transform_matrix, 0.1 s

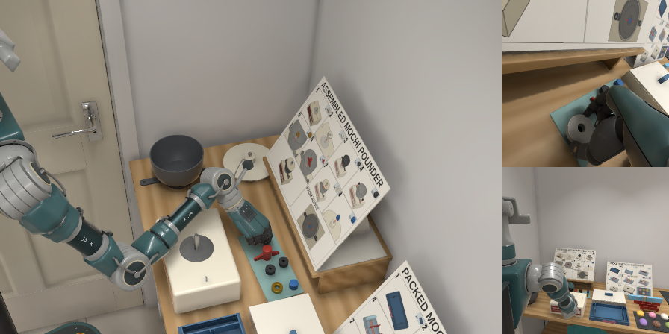R 608 -236 22, 15 6 -99, 34 -94 0, 27, tips 15 16 124, 15 74 125, 7 44 68, -10 40 60, -21 39 54. Base. Camera -43 -1171 1449, 39 58 -71, 85 -53 3
matrix: 0.929 0.340 0.149 0.608 0.336 -0.940 0.056 -0.236 0.159 -0.002 -0.987 0.022; gripper: 0.027; thumb: 0.015 0.016 0.124; index: 0.015 0.074 0.125; middle: 0.007 0.044 0.068; ring: -0.010 0.040 0.060; little: -0.021 0.039 0.054
base: 0.000 0.000 0.000

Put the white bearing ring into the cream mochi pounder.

matrix: 0.929 0.340 0.148 0.608 0.335 -0.940 0.056 -0.236 0.159 -0.003 -0.987 0.031; gripper: 0.013; thumb: 0.016 0.034 0.121; index: 0.017 0.058 0.121; middle: 0.007 0.043 0.065; ring: -0.010 0.041 0.057; little: -0.021 0.040 0.052
